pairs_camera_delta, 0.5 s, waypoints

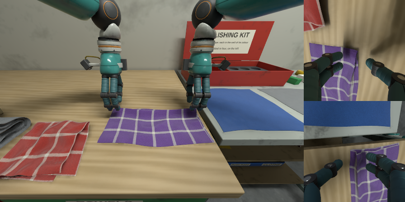R 134 4 356, -1 92 38, 0 38 -92, 44, tips 0 -31 145, 12 30 147, -12 30 147. L -116 3 357, -1 92 39, -1 -39 92, 44, tips 0 31 145, 12 -30 147, -12 -30 147. Base. Head 0 33. Camera 1055, 0 -84 -54

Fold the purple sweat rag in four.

R: position x=-6 y=-24 z=-24 rotation rx=+5.9 ry=+8.4 rz=+3.9 grip=+1 thumb thumb_x=+0 thumb_y=+0 thumb_z=+1 index index_x=+0 index_y=+1 index_z=+0 middle middle_x=+0 middle_y=+0 middle_z=+0 | L: position x=+4 y=-30 z=-18 rotation rx=+6.1 ry=+8.5 rz=+4.0 grip=+1 thumb thumb_x=+0 thumb_y=+0 thumb_z=+0 index index_x=+0 index_y=+0 index_z=+0 middle middle_x=+0 middle_y=+0 middle_z=+0 | base forward=+0 left=+0 turn_left=+0.0
